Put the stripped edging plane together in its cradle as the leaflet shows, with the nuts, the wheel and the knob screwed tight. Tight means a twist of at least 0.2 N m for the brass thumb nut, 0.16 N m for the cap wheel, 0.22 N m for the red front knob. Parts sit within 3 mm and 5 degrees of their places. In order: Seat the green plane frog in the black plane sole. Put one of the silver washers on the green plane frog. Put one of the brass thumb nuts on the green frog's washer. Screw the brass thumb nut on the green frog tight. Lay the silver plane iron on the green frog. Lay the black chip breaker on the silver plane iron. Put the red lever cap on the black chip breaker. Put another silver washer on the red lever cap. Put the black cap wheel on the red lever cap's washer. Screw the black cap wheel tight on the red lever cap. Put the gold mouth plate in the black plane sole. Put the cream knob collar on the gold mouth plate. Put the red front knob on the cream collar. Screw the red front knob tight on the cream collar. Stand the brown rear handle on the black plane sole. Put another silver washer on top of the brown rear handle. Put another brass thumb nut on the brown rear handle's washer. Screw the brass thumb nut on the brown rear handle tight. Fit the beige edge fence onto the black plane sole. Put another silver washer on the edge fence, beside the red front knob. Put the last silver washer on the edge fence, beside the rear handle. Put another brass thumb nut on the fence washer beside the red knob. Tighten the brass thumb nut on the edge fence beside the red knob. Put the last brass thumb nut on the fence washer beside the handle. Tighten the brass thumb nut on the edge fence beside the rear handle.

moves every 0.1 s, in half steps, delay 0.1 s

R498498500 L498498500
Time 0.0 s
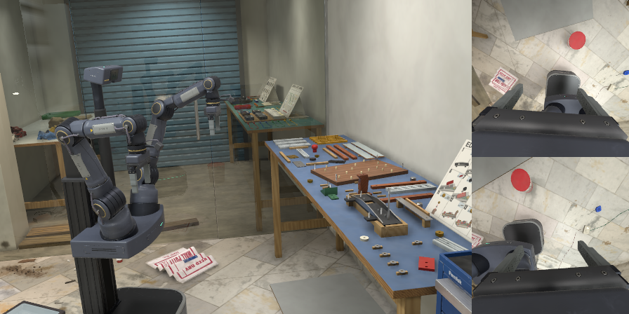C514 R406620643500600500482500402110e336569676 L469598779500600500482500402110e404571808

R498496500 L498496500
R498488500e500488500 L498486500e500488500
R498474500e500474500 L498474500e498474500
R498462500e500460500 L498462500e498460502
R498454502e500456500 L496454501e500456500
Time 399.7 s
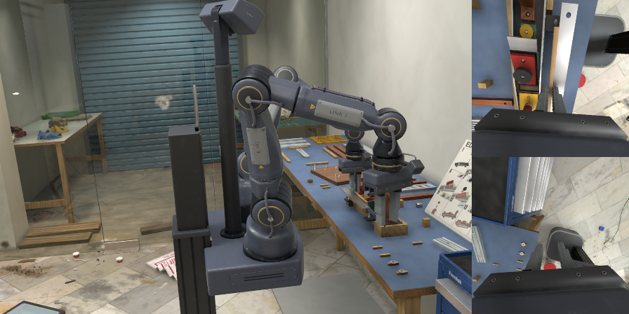C514 R581606497500600500410500455030e507524511 L601639644500600500401500490008e543533666

hold
hold
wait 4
L500500500
L503502500
L507502501
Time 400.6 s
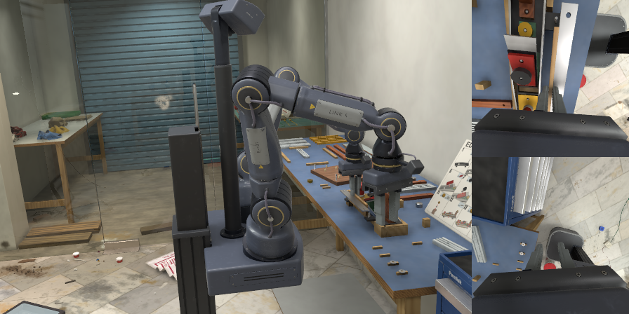C514 R581606497500600500410500455030e507524511 L602641644500600500401500490008e544534666

L509502502
L509502502
L507502501
L507502501
L507502501
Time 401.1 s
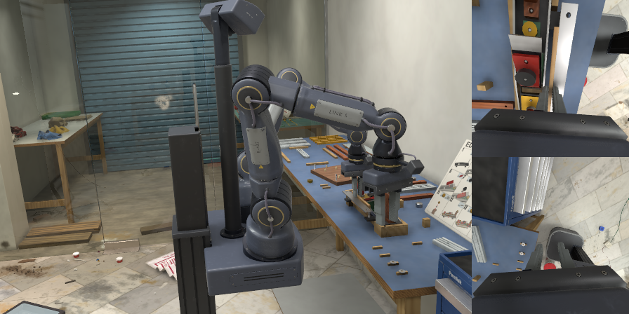C514 R581606497500600500410500455030e507524511 L604642645500600500401500490008e546535666

L507504501
L504504501
L501506501
L500506500
L499506499
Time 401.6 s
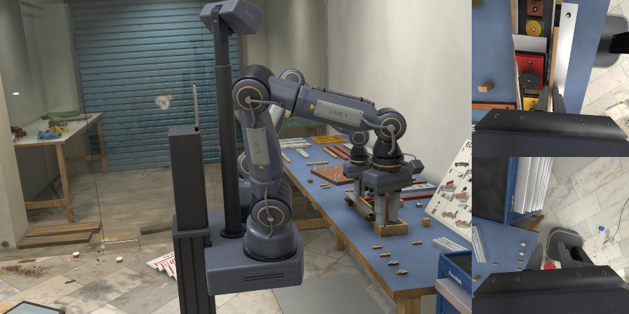C514 R581606497500600500410500455030e507524511 L606644645500600500401500490008e548536666

L497506500
L497506500500502500500
hold
hold
L499500499500500500515
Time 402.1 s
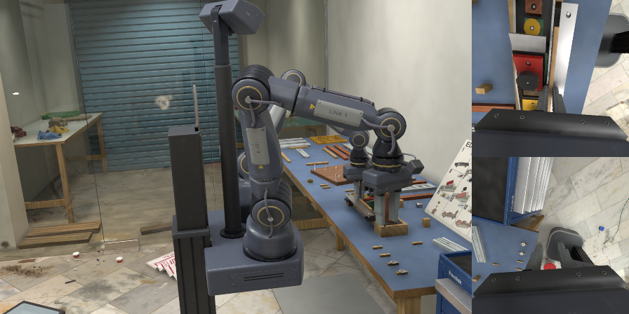C514 R581606497500600500410500455030e507524511 L606645645500600500400500490008e549537666

L499500499500500500504
hold
hold
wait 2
L497498500
L497486500
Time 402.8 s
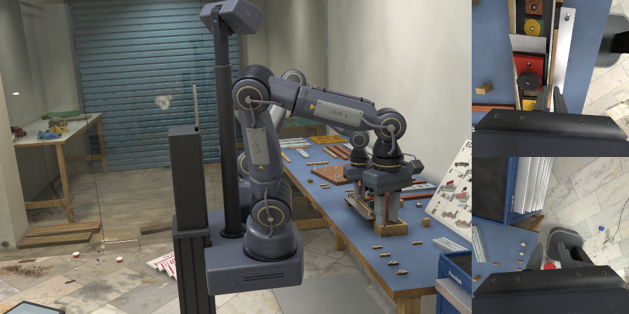C514 R581606497500600500410500455030e507524511 L606645645500600500400500490012e549537666

L494472497500498500500
L485468481501492499500
L468476461500484500523
L448486435500472500500
L436494416500464500500
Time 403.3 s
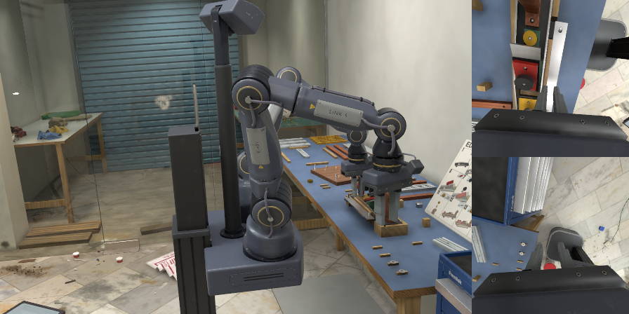C514 R581606497500600500410500455030e507524511 L600639637500600500402500479019e543533663

L428498400500458500500
L432498393500454500500
L444498383500448500500
L462498377497446500500
L479498371497442500500
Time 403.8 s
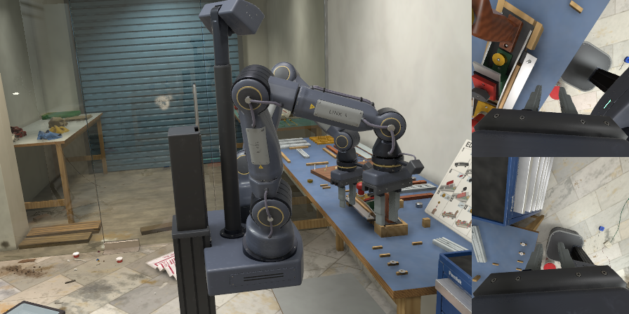C514 R581606497500600500410500455030e508524511 L586639609500600501419501441035e542528648

L489498372499440501500
L495500371500440500500
L498500371499440499500
L506504374499440499500
L519508377497440500500
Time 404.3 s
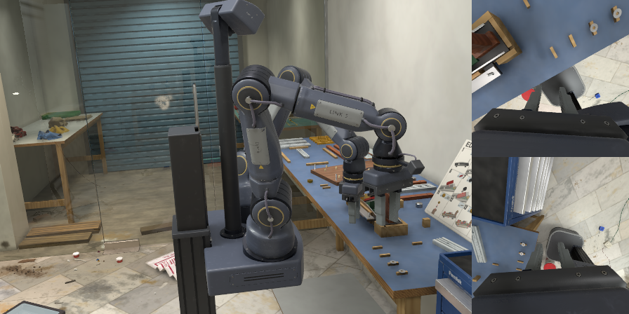C514 R581606497500600500410500455030e508524511 L585639576500600501460501408035e547532623

L539514387497444500500
L557520395499446499500
L563524412499454499500
L560524427499462499500
L548526447499472499500
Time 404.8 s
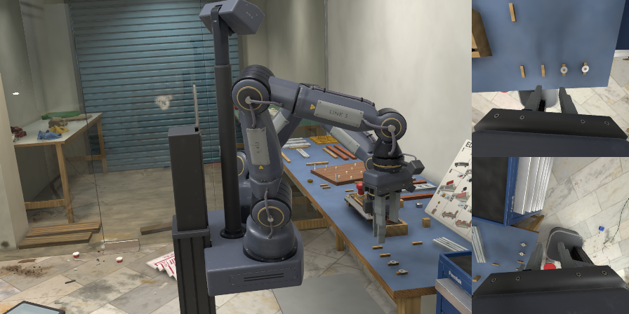C514 R581606497500600500410501455030e507524511 L600645549500600501505501400035e554546601

L533530463499480499500
L516528482499490499500
L507522495
L500512503
hold
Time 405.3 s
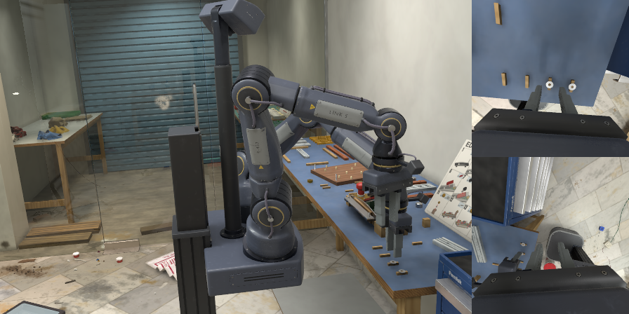C514 R581606497500600500410501455030e507524511 L603651545500600500512500401035e557553596

hold
L499498501500500500500
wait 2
L496508502
L496518502
L497528503
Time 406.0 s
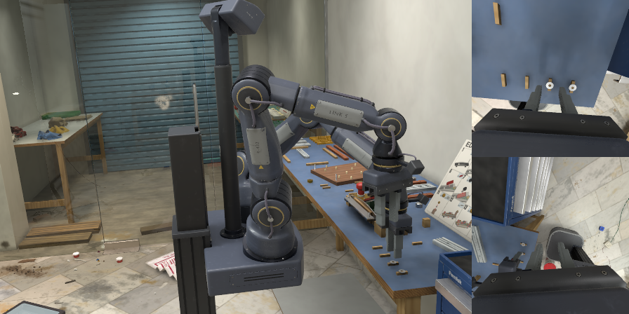C514 R581606497500600500410501455030e507524511 L603652545500600500512500401035e558554595

L497528503
L497522503
L499514501
L499506501
hold
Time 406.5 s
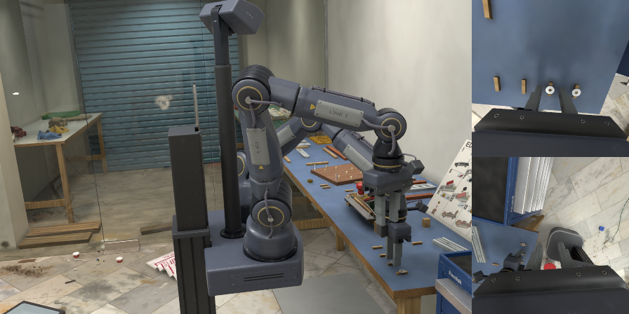C514 R581606497500600500410501455030e507524511 L603658545500600500512500401035e559557594

hold
L499498501499500499466
hold
hold
hold
hold
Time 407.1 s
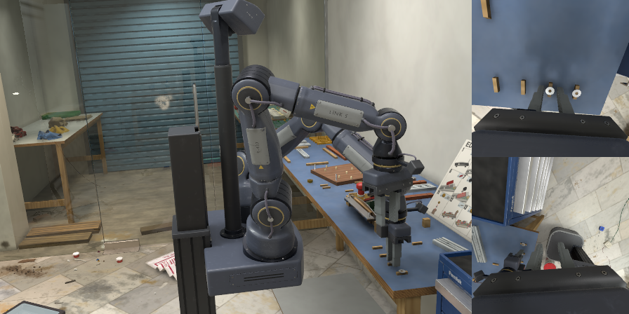C514 R581606497500600500410501455030e507524511 L603658545500600500512500401017e559556594

hold
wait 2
L497484503
L498466509
L497452530
L496448558500502500500
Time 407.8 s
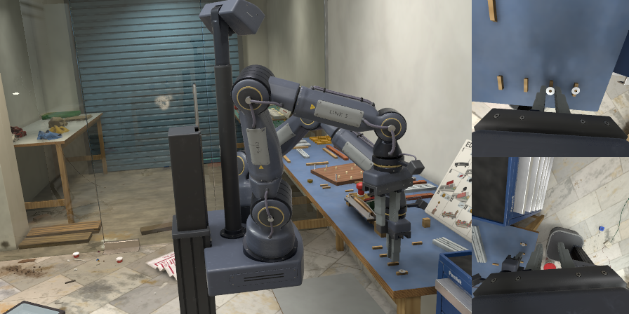C514 R581606497500600500410501455030e507524511 L603653547501600500512500401017e557552597

L498444589501504501500
L497444611501506501500
L496452623501506501500
L495462628500506500500
L495474628500506500500
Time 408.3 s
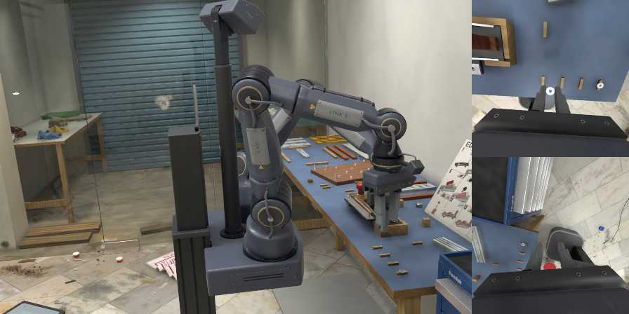C514 R581606497500600500410501455030e507524511 L602640577500600500507500400017e553538617

L497484632501506501500
L496492633501506501500
L496498633501506501500
L494498632500506500500
L495498631500506500500
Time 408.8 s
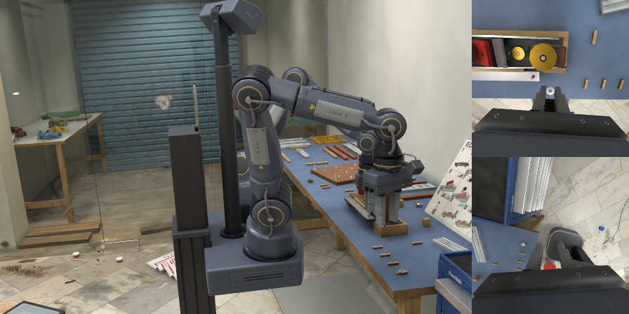C514 R581606497500600500410501455030e508524511 L602639608500600500502500400017e548531638

L495498631500506500500
L497498632503506500500
L497498632503506500500
L497498632500506500500
L495498622500506500500
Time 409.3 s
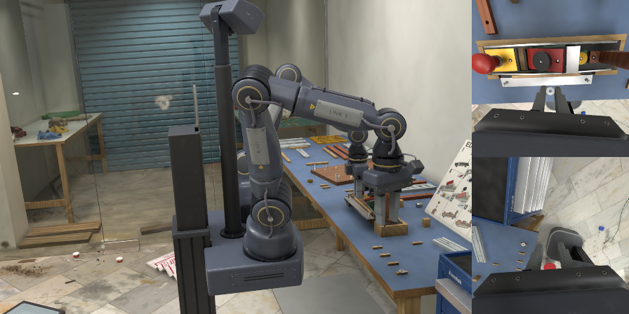C514 R581606497500600500410501455030e507524511 L601639644500600499496499400017e542530655

L495496614501506501500
L495500592
L497508570500504500500
L499516537501502499500
L499518516
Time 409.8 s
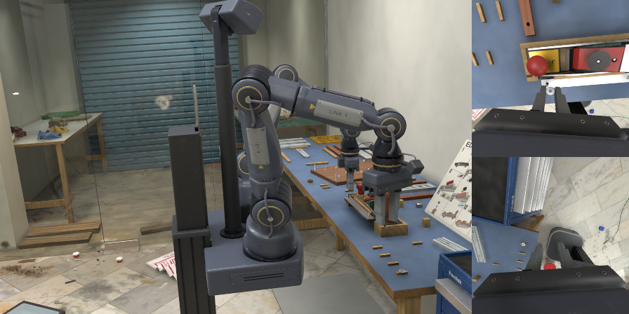C514 R581606497500600500410500455030e507524511 L601641662500600500492500400017e541531663

L497512503
hold
hold
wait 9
L497502500
L497506500499500499500
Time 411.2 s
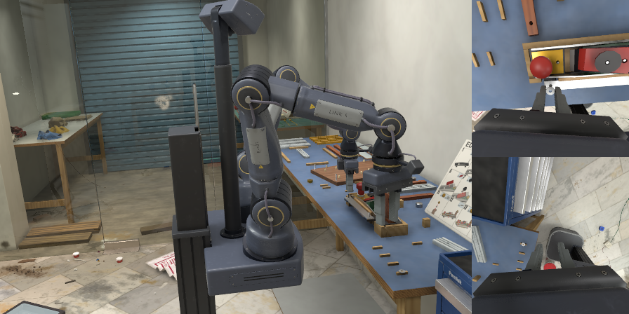C514 R581606497500600500410500455030e507524511 L601642662500600500492500400017e542532663

L497508500
L496508499
L496508499
L497510500
L497510500
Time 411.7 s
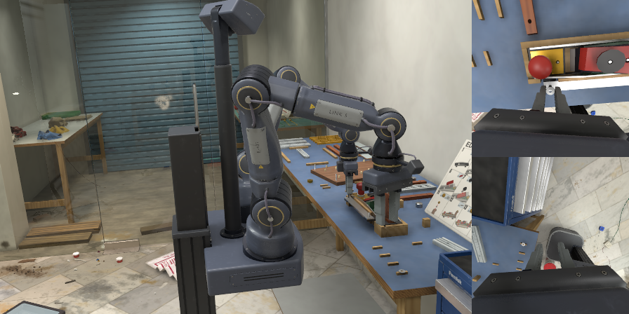C514 R581606497500600500410500455030e507524511 L600644662500600500492500400017e543532663

L497508500
L497506500
L497508500
L497512500
L499512501
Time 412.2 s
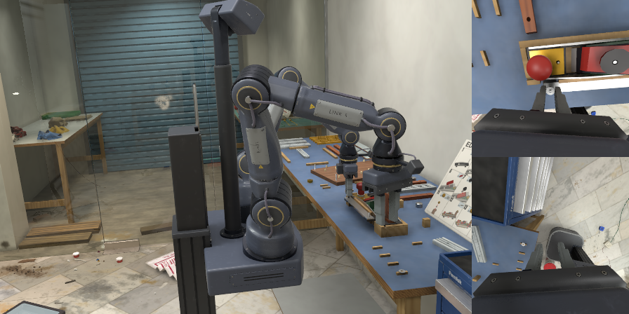C514 R581606497500600500410500455030e507524511 L600647662500600500492500400017e544533663

L499510501
L499508499
L499506499
hold
hold
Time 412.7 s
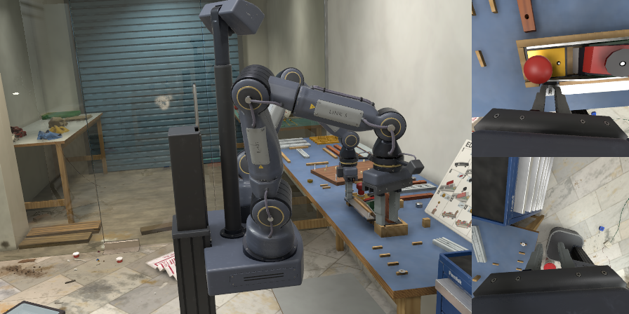C514 R581606497500600500410500455030e507524511 L600649662500600500492500400017e546534663

L499500501499500499514
L499500501499500499506
hold
hold
hold
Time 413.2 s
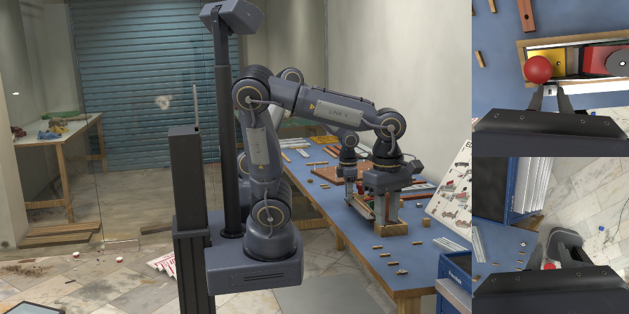C514 R581606497500600500410500455030e508524511 L600649662500600499492499400031e545534663

hold
R499500501500500500504 L497498497
R502506507500494500500 L497488497
R506514514500486500500 L496472502
R516530528500472500500 L482450514
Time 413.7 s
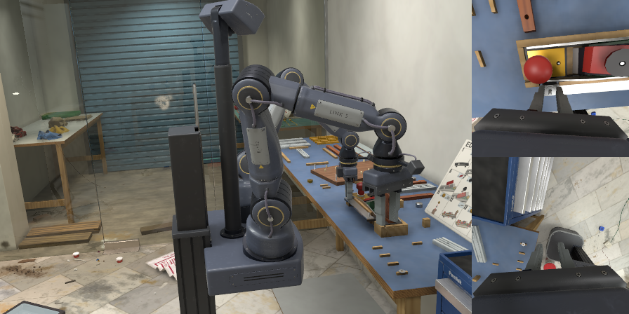C514 R582607498500600500412500453034e509524511 L600648662500600499492499400023e544533663

R525546541500458500500 L463438529
R534562558500444500500 L442430547
R540572566500434500500 L427428560
R543576569500430500500 L420430562
R543578569501430499500 L417430565
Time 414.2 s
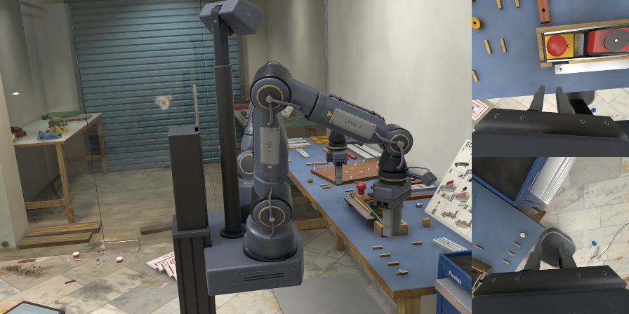C514 R591624512499600500446500416034e525525510 L586630674501600499493499400023e521526667

R542576567501432499500 L417430565
R540572563500434497500 L418430564501500501500
R537568560500438497500 L420432562
R532558551501448499500e574526502 L428438559
R526552540500460500500 L438446551
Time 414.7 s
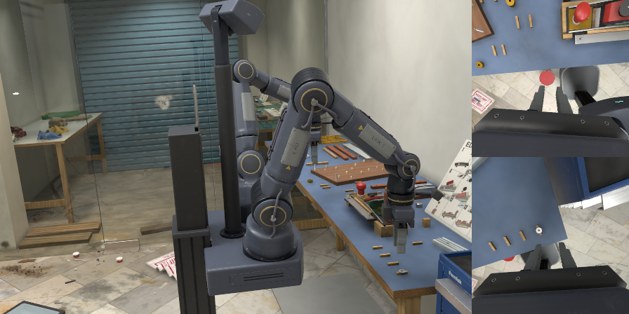C514 R601640527500600500495500400034e547530511 L568614688501600500492500400023e496525667

R517546526500474500500 L451458537
R506538514501486499500 L466470526
R502528504501494499500 L477480517
R499514499 L488490508
hold
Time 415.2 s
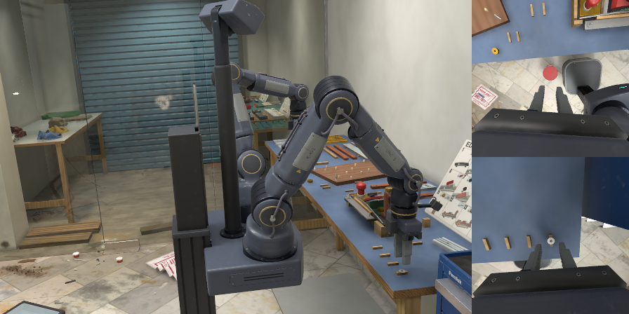C514 R604651532499600500512501401034e556534512 L558605696501600500492500400023e489525665

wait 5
L499500499
hold
hold
hold
R499510499499500499500
R499522499
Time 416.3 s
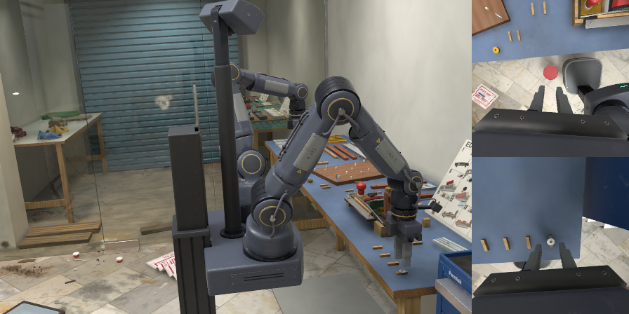C514 R604651532500600500512500401034e556534512 L558606696500600500492500400023e489525666

R497530497 L499498499
R498530496
R498524496
R499516499
hold
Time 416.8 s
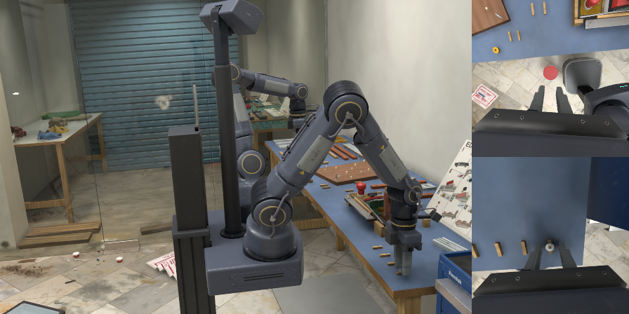C514 R604658531500600500512500401034e561537513 L558605696500600500492500400023e489525666

hold
hold
R500500500500502500466
hold
hold
R497498500
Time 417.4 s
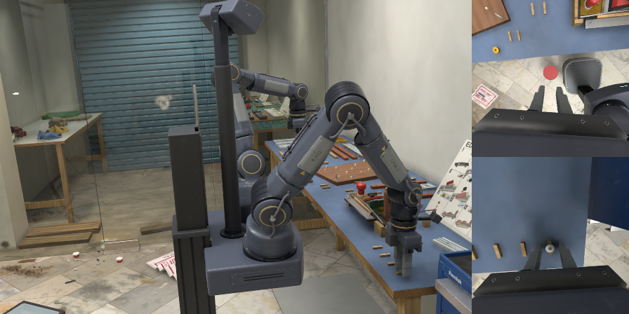C514 R604659532500600500511500401034e561537513 L558606696500600500492500400023e489525666

hold
hold
hold
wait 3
R499482499
R497464506
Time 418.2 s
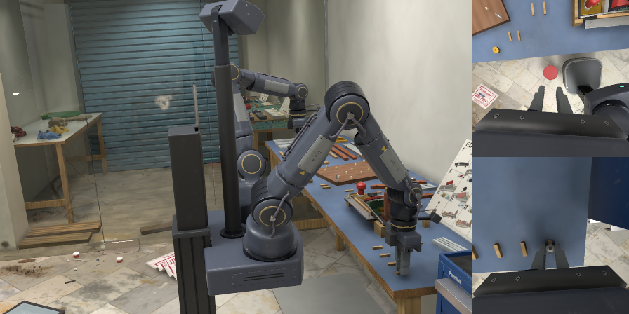C514 R604658532500600500511500401017e560537513 L558606696500600500492500400023e489525666

R499444531500498500500
R500436562500496500500
R502434591500494500500
R499440612500494500500
R499454626500492500500
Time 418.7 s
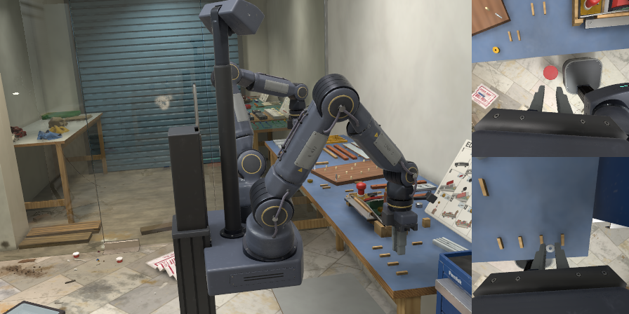C514 R605644546500600500514500401017e555532518 L558606696500600500492500400023e489525666

R500472629501492499500
R500486635501492499500
R500496632500492500500
R498500633501492501500
R500498632503494500500e542526573
